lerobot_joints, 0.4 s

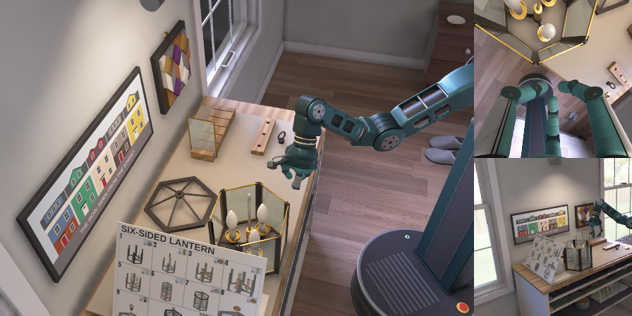R joints 9 52 76 28 -109 122, 628 -63 1100, 1 -20 -98, -48 -86 17, 20, tips 0 -18 153, 16 9 153, -16 9 152. Torso joints 753. Base. Camera 1086 733 2116, -23 -66 -71, -93 36 -3
{"j1.pos": 8.7, "j2.pos": 52.0, "j3.pos": 75.9, "j4.pos": 28.2, "j5.pos": -109.3, "j6.pos": 121.7, "grip.pos": 14, "thumb_x.pos": 0.0, "thumb_y.pos": -18.4, "thumb_z.pos": 152.8, "index_x.pos": 15.9, "index_y.pos": 9.2, "index_z.pos": 152.6, "middle_x.pos": -16.1, "middle_y.pos": 9.3, "middle_z.pos": 152.5, "t1.pos": 752.9, "forward.pos": 0.0, "left.pos": 0.0, "turn_left.pos": 0.0}

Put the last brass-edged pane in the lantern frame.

{"j1.pos": 8.9, "j2.pos": 52.7, "j3.pos": 73.7, "j4.pos": 28.2, "j5.pos": -108.3, "j6.pos": 121.0, "grip.pos": 14, "thumb_x.pos": 0.0, "thumb_y.pos": -18.7, "thumb_z.pos": 152.3, "index_x.pos": 16.4, "index_y.pos": 9.6, "index_z.pos": 153.0, "middle_x.pos": -16.9, "middle_y.pos": 9.3, "middle_z.pos": 152.4, "t1.pos": 752.8, "forward.pos": 44.6, "left.pos": -0.5, "turn_left.pos": -1.9}
